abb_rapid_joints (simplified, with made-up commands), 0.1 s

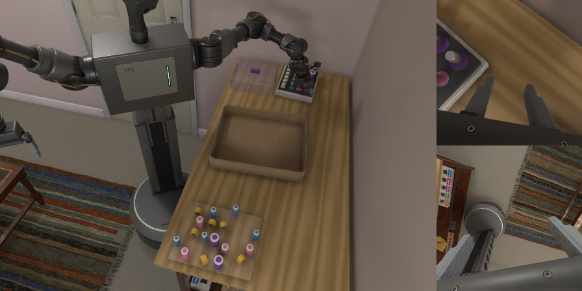R joints -18 139 28 107 -75 44 133, 431 -423 472, 0 0 -100, 0 -100 0, 110. L joints 99 134 -109 98 -56 -29 -51, 44 825 132, 6 50 -87, 99 -13 -1, 45. Torso joints 858. Base. Camera 1154 -26 1194, -63 19 -75, 29 96 1
T_ROB_R: MoveAbsJ [-17.9,138.7,28.1,106.9,-75.0,43.8,133.0], v10, fine, tool0;
T_ROB_R: g_MoveTo 110.0;
T_ROB_L: MoveAbsJ [99.2,134.4,-108.6,98.2,-55.7,-29.3,-51.4], v10, fine, tool0;
T_ROB_L: g_MoveTo 45.4;
Set_torso [857.7];
Set_base [0.0,0.0,0.0];

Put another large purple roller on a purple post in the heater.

T_ROB_L: MoveAbsJ [99.6,132.3,-110.1,105.9,-56.4,-31.5,-49.1], v400, fine, tool0;
Set_base [0.0,-0.1,0.0];
